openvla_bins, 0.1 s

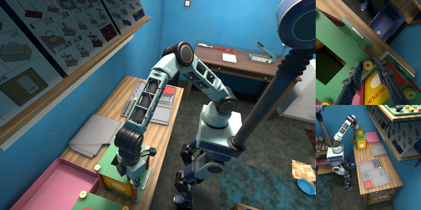R -103 312 667, -7 74 67, 65 54 -53, 33. Base. Camera 928, 7 -73 -68

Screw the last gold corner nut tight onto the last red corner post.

128 128 128 131 96 100 62 128 128 128
